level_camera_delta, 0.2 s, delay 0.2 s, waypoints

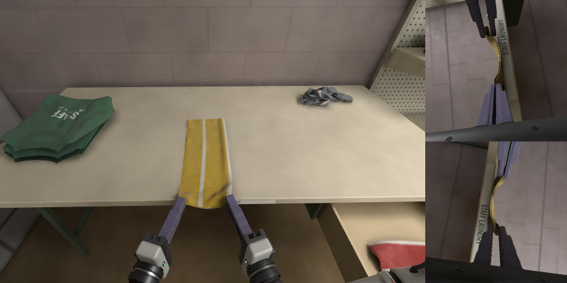R 49 497 332, -32 -3 95, 0 -100 -3, 13. L -88 497 329, 29 -3 96, 0 100 3, 3. Base. Head 0 40. Camera 1336, 0 64 77, 100 0 0

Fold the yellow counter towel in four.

R500504500501500500497 L500503500500500500502 B500500500 E500500
